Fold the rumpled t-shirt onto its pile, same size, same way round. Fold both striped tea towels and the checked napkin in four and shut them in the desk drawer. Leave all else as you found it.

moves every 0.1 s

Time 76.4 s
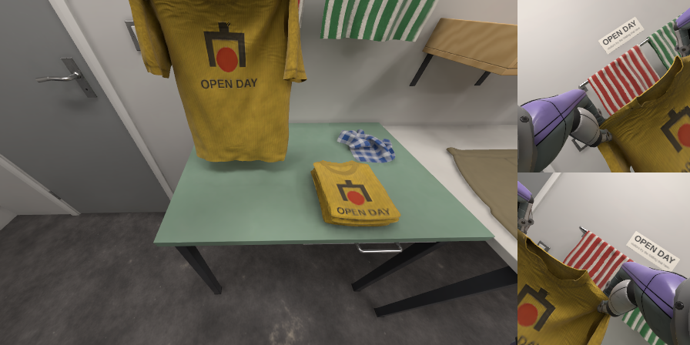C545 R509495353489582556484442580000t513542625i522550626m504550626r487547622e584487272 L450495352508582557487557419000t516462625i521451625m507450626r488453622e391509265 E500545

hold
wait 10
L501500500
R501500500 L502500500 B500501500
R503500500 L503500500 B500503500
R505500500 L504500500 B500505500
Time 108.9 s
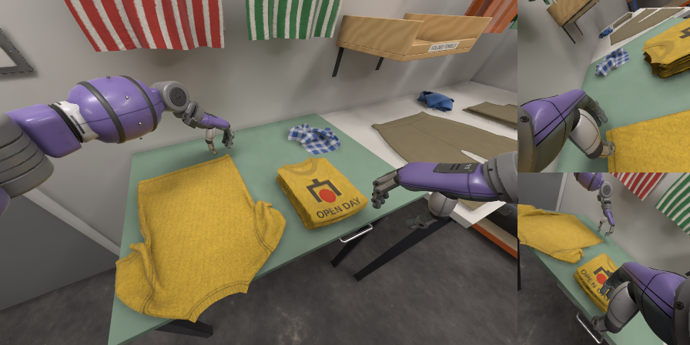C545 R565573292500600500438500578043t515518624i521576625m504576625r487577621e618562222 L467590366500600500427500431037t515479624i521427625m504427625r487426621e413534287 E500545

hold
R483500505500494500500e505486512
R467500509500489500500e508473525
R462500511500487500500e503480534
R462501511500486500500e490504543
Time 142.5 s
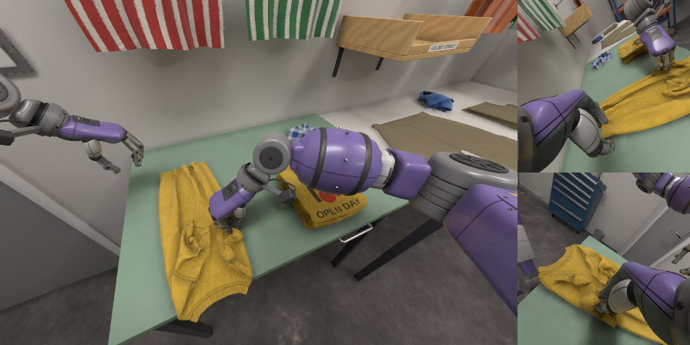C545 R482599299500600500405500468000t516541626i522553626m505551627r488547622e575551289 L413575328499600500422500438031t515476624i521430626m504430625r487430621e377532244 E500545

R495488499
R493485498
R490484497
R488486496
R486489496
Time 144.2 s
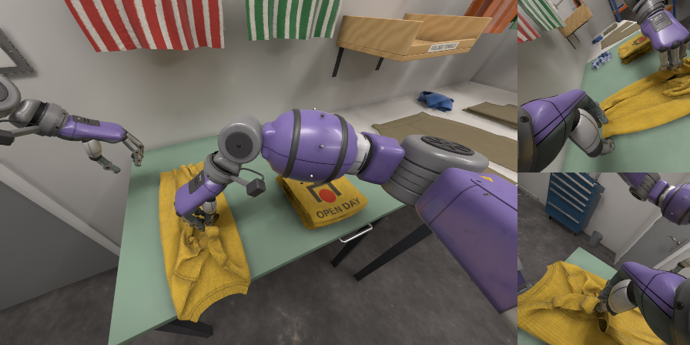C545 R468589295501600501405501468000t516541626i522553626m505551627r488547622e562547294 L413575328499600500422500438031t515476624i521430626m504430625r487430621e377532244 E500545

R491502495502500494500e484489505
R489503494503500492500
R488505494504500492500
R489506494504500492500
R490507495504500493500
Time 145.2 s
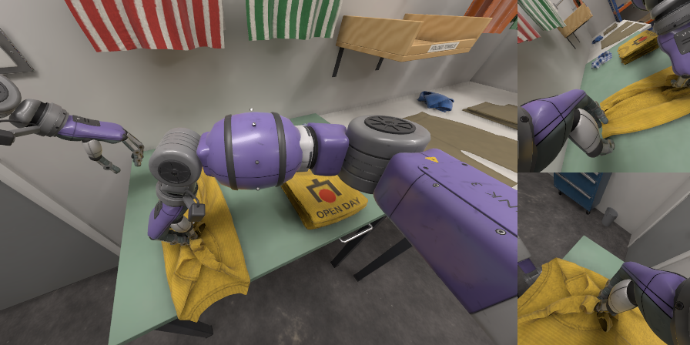C545 R460596290526596511409528470000t516541626i522553626m505551627r488547622e541540296 L414575328499600500422499438031t515476624i521430626m504430625r487430621e377532244 E500545

R496512496502500496500
R498509498501500497500
R499505499
hold
hold
hold
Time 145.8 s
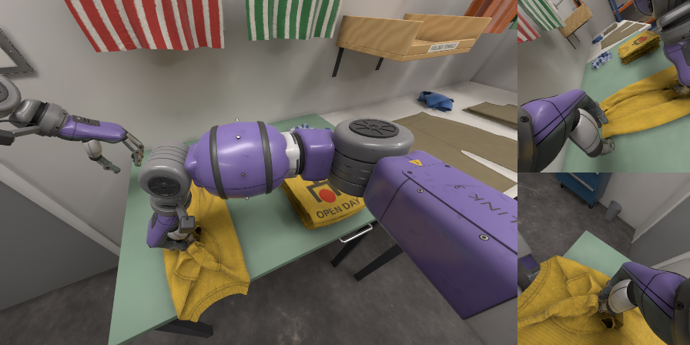C545 R458601289531594513411534470000t516541626i522553626m505551627r488547622e537541295 L414575328499600500421500438031t515476624i521430626m504430625r487430621e377532244 E500545

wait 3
R499500500500500501500
R499500500499500502500t503528487i498485493m499493495r499506500
R499500500498500503500t500504496i499503498m498510499r499513501
R500499500498500505500t499484499i499515500m499521501r499522501
R499499499498500505500t499479499i498517500m501516499r500516500
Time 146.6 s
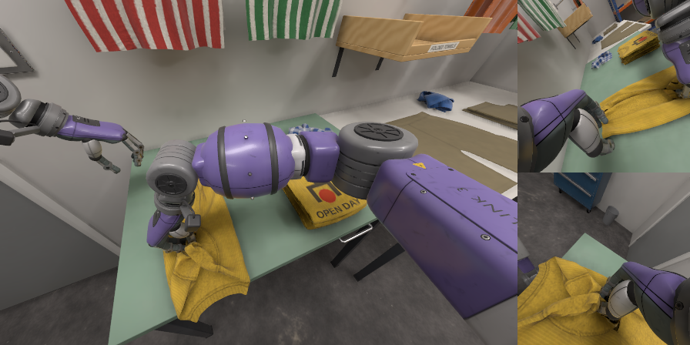C545 R458600289526596511409528470012t515536624i522562626m503564627r486563623e540543295 L413575328499600500422500438031t515476624i521430626m504430625r487430621e377532244 E500545

R499499499498500505500t500477500i498516499m501514499r501509499
R499499500498500505500t500490500i499507499m500505498r501506499
R499500500498500506500t500498500i500502499
R499500499498500505500i501499500r500504500
R499499500498500505500
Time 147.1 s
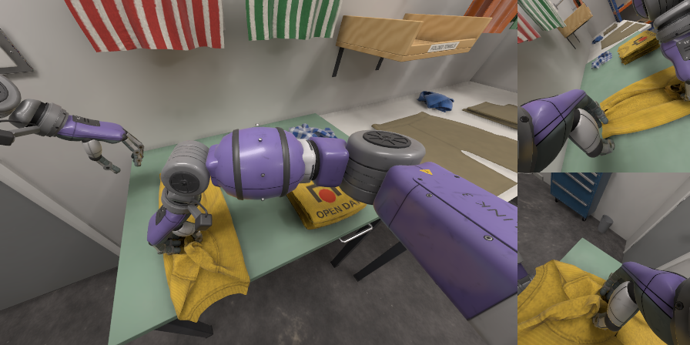C545 R457600288517598508407518469035t515522624i521572625m504572625r487572622e544546295 L413575328499600500422500438031t515476624i521430626m504430625r487430621e377532244 E500545

R499499500498500504500
R500500500498500503500
Re503499500
R500500500
hold
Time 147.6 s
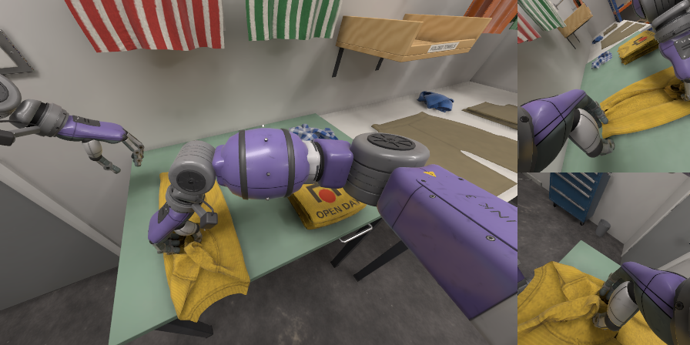C545 R456600288513599506406514468035t515522624i521571625m504572625r487572622e546547295 L413575328499600500422500438031t515476624i521430626m504430625r487430621e377532244 E500545

hold
hold
R500492500499500502500 L500500496500498499500
R501483500498500505500 L501500490500496499500
R502474501497500508500 L501500482500494500500
R502469500496501510500 L502499477500493500500
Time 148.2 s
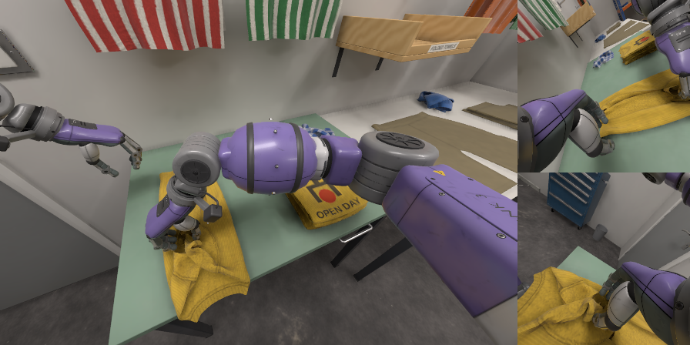C545 R457595288508600504406509468035t515522624i521571625m504572625r487572622e549546295 L414575325500600500424500435031t515476624i521430626m504430625r487430621e375532239 E500545

R505470502497506507500 L503499473500494500500
R510474503498512503500e519486501 L504500470500495500500
R518479505500514501500 L504500469500495500500
R525481507500515500500 L504500469500495500500
R530485508500513500500 L504500473499495500500
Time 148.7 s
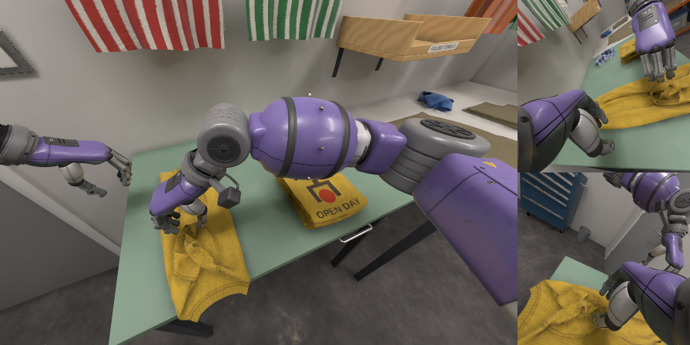C545 R462582290500600500401500484035t515522624i521571625m504572625r487572622e561541295 L415575310500600500431500427031t515476624i521430626m504430625r487430621e373529223 E500545

R534488510500512500500 L504500476499496500500
R535491510500511500500 L504500478500497500500
R535493510499510499500 L504500480500497500500
R536494510499509499500e534493487 L503500481500497500500e501500481
R536495511500508500500e533493485 L503500483500497500500
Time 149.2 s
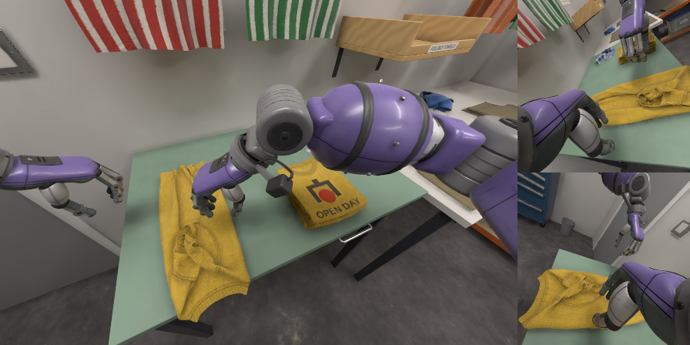C545 R482576295500600500400500507035t515522624i521571625m504572625r487572622e579538290 L418575297499600500437500422031t515476624i521430626m504430625r487430621e373527212 E500545

R537497511500508500500 L503500484499497499500
R535498510500508500500 L504500485499498499500
R528499508500506499500 L503500488500498500500
R520500505500504499500 L502500491
R511500503
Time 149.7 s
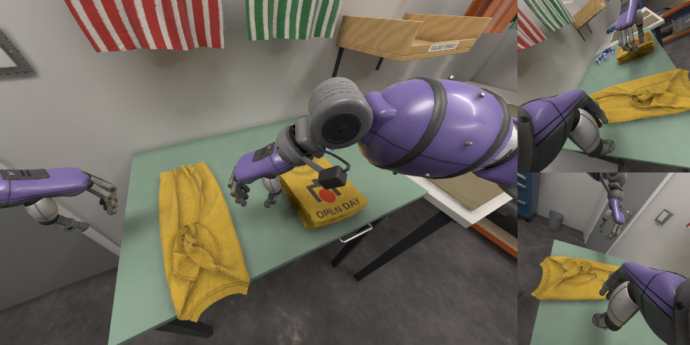C545 R498575300500600500402500519035t515522624i521571625m504572625r487572622e594537281 L419575290500600500440500420031t515476624i521430626m504430625r487430621e374527204 E500545

hold
hold
hold
R500500500
hold
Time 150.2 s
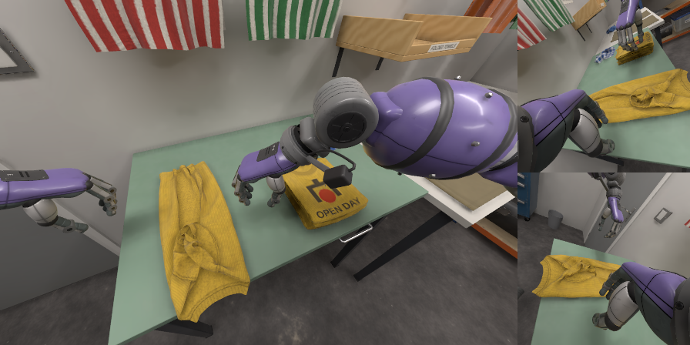C545 R499574300500600500402500519035t515522624i521571625m504572625r487572622e594537281 L419575290500600500440500420031t515476624i521430626m504430625r487430621e374527204 E500545

R500498500 L500498500e500495499
R500492500e499503499 L500493500e501483499
R500484500e497504498 L499485500e501473499
R500478500e495499497 L500478500e501467499
R500473501501500500500e495492497 L500472500501500500500e501466499
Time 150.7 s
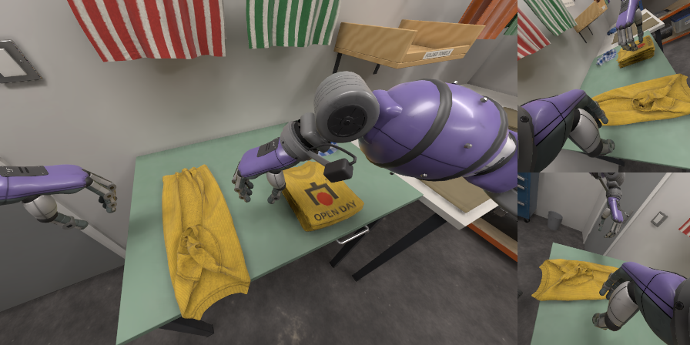C545 R499573301500600500402500519035t515522624i521571625m504572625r487572622e593543281 L419573291500600500440500420031t515476624i521430626m504430625r487430621e374523205 E500545

R500473500e495489497 L500472500e501467499
R500474500e496486497 L500474500e501469499
R500478500e497486497 L500478500e500473500
R500479500e497486496 L500479500e500476500
R500479500e497485496 L500479500e500476500
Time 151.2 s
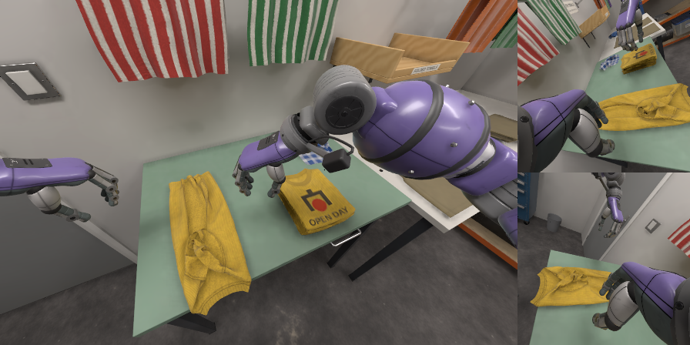C545 R499572305500600501402500519035t515522624i521571625m504572625r487572622e591548283 L419572294500600501440501420031t515476624i521430626m504430625r487430621e374520208 E500545

R500480500e497485495 L500480500e500476500
R500481500e496486494 L500481500e499476501
R500481500e496486493 L500481500e499475501
R499485500e496488492 L500485500e499476502
R500493500499500500500e496494492 L500492500499500500500e499481503
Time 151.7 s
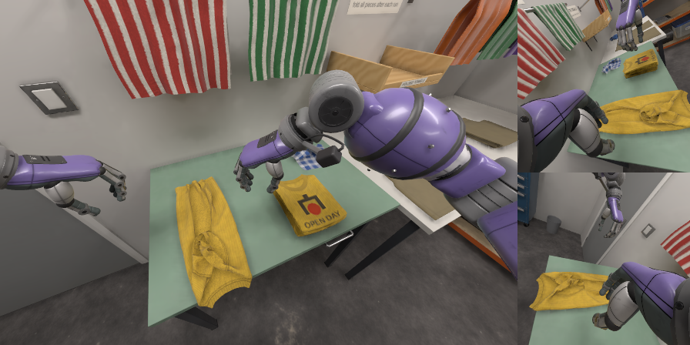C545 R499575310500600501402500519035t515522624i521571625m504572625r487572622e589553285 L419575299500600501440501420031t515476624i521430626m504430625r487430621e374519213 E500545

R500500500e497502495 L500500500e500490503
Re498505499
hold
hold
hold
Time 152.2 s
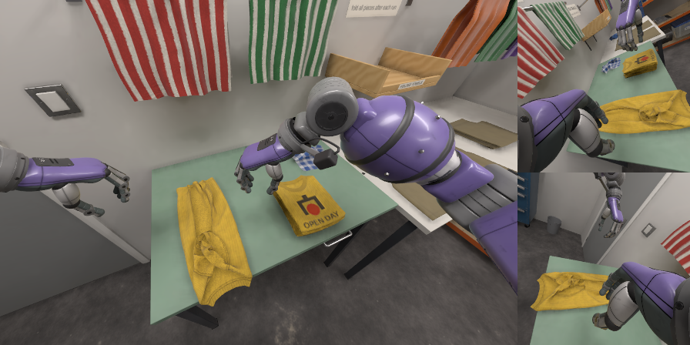C545 R499577310500600500402500519035t515522624i521571625m504572625r487572622e588555284 L419577300500600500440500420031t515476624i521430626m504430625r487430621e374518215 E500545

R500499500
Le499509500
Le498513499
Le498515499
hold
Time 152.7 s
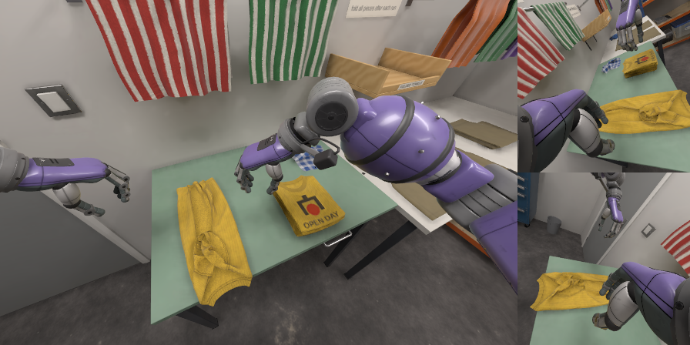C545 R499577310500600500402500519035t515522624i521571625m504572625r487572622e588555284 L419577300500600500440500420031t515476624i521430626m504430625r487430621e373522215 E500545

Le499511500
Le499512499
Le499512500
Le499509499
Le499510500
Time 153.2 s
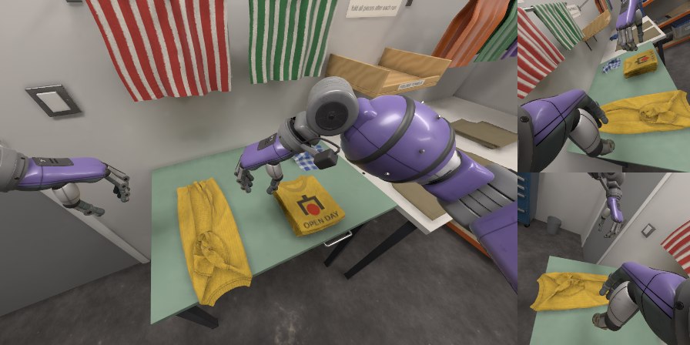C545 R499577310500600500402500519035t515522624i521571625m504572625r487572622e588555284 L419577300500600500440500420031t515476624i521430626m504430625r487430621e373528214 E500545

hold
Le499509501
Le499510500
Le500511501
Re500502501 Le500510500
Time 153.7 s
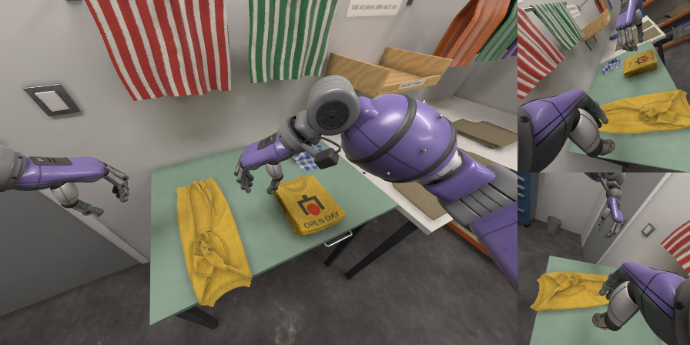C545 R499576310500600500402500520035t515522624i521571625m504572625r487572622e588554284 L419576299500600500440500420031t515476624i521430626m504430625r487430621e373532214 E500545

hold
Re500499498 Le500506501
hold
hold
hold
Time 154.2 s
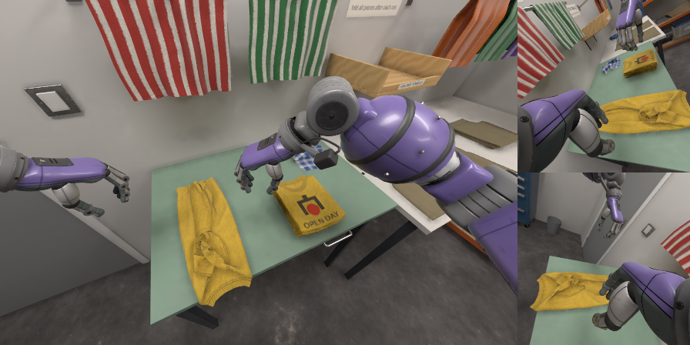C545 R499577310500600500402500519035t515522624i521571625m504572625r487572622e588555284 L419577300500600500440500420031t515476624i521430626m504430625r487430621e373535215 E500545

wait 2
B500500506
B502499519
B505498535
B508497550
L500500501 B510496561
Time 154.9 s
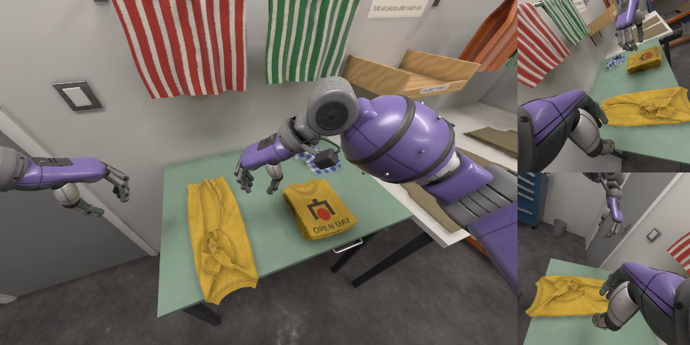C545 R499577310500600500402500519035t515522624i521571625m504572625r487572622e586555287 L419577300500600500440500420031t515476624i521430626m504430625r487430621e373535213 E500545

B511496569
B510496570
B510496569
B509496564
B508497553
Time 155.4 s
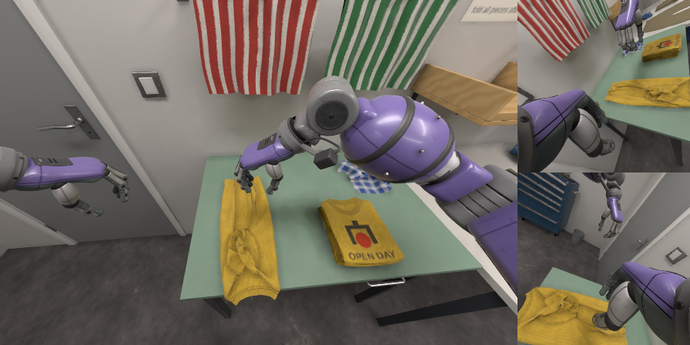C545 R499577310500600500402500519035t515522624i521571625m504572625r487572622e586555287 L419577300500600500440500420031t515476624i521430626m504430625r487430621e373535212 E500545

B506498538
B503499522
hold
hold
hold
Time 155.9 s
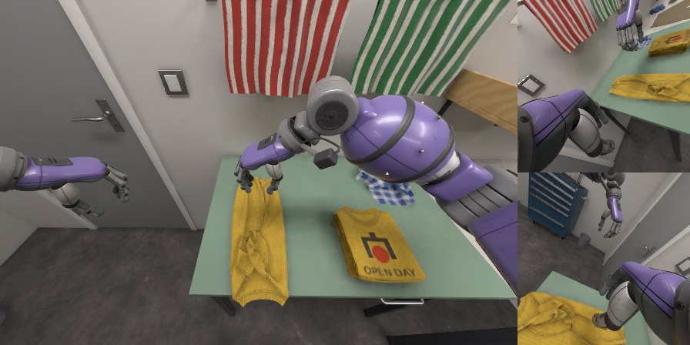C545 R499577310500600500402500519035t515522624i521571625m504572625r487572622e588555284 L419577300500600500440500420031t515476624i521430626m504430625r487430621e373535215 E500545

hold
hold
hold
R510504498500501500500t500497500i500503500m500503500r500503500 L508504500500502500500t500502500i500498500m500498501r500498500
R521508495500502500500i500504500r500504500 L517508500500504500500t500505500i500495500m500495501r500495500
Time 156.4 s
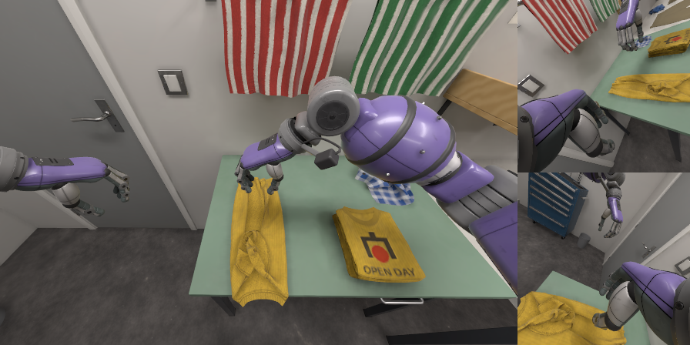C545 R500577310500600500402500520035t515521624i521572625m504572625r487573622e589555283 L420577300500600500440500420032t515476624i521430626m504430625r487429621e373535215 E500545

R534514492500504500500 L528514499500506500500m500495500
R541519489500506500500 L536519498500508500500
R543524486500507500500 L542523496500509500500
R540527484500507500500 L544526495500510500500
R534528482500507500500 L543528492500511500500
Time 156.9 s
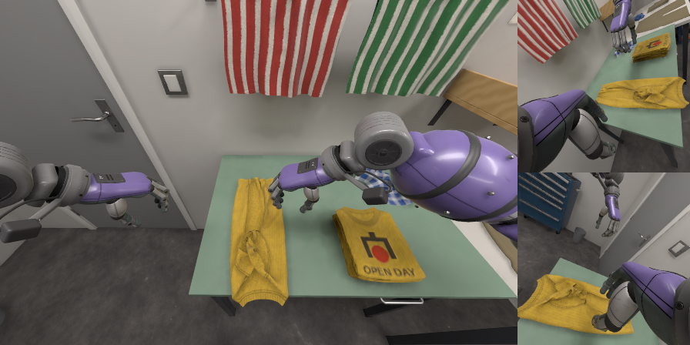C545 R520588304500600501405500530041t515519624i521575625m504575625r487576622e607557265 L439588299499600500429499430041t515481624i521425626m504425625r487425621e372532227 E500545

R528529481499507500500 L542528490500512499500
R523530481499507500500 L541530488500512499500
R517531481500507500500 L539530487500511500500e509501539
R512533479500508500500 L538532486500511500500e512504541
R508533478500507500500 L537533485501511500500e514509540
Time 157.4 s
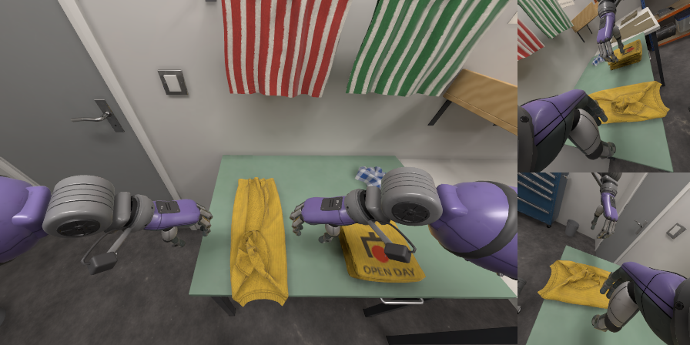C545 R531602294500600500409500541041t515519624i521575625m504575625r487576622e617555246 L459602293499600500417499445041t515481624i521425626m504425625r487425621e377533248 E500545

R500534477 L534535482500509499500e516516536
R492535476 L532535479500507499500
R481535475500499500500 L528534477500505500500
R474532477500498500500 L524531477501503500500
R475525482500498500500 L518525481501502500500
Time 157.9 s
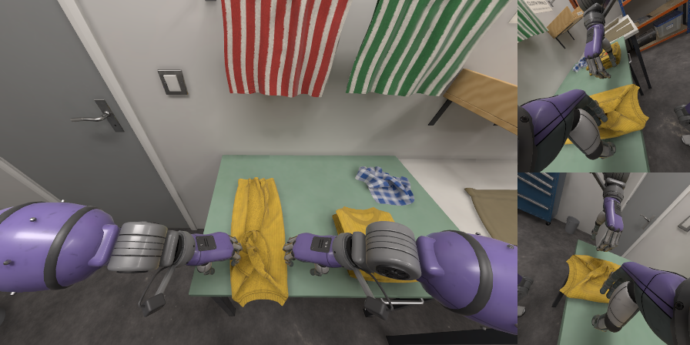C545 R525622281500600500410500544041t515519624i521575625m504575625r487576622e615564241 L477622281500600500410500457041t515481624i521425626m504425625r487425621e385545262 E500545

R481517487500498500500 L512518486
R490509493 L506509494
hold
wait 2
L500500500
Rt500502500i500498500m500498500r500498500 L500501500t500498500i500502500m500502500r500502500
